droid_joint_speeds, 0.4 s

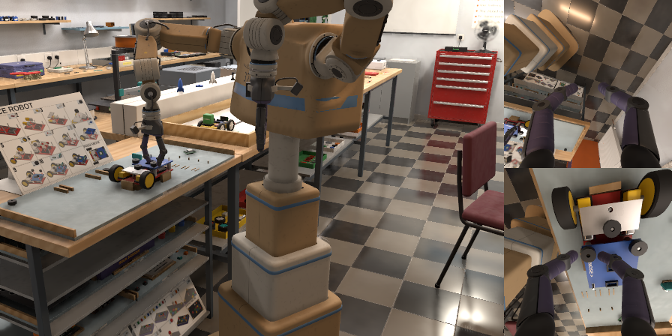R joints 100 43 -125 117 -62 -6 -128, 323 -303 91, 0 0 -100, 31 -95 0, 30, tips 0 -24 146, 0 23 147. L joints 140 46 -122 127 -75 30 37, 308 308 301, 0 -1 -100, 63 78 0, 31, tips 0 24 146, 0 -23 147. Torso joints 607. Base. Camera 907 1163 588, -53 -79 -32, -83 55 2

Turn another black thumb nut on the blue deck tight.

[0.01, -0.03, -0.05, -0.01, 0.05, -0.01, -1.03, 0.76, 0.000, 0.000, 0.000, 0.000, 0.000, 0.000, 0.00, 0.00, 0.00, 0.00, 0.00, 0.00, 0.00, 0.75, 0.000, 0.000, 0.000, 0.000, 0.000, 0.000, 0.000, 0.000, 0.000, 0.000]
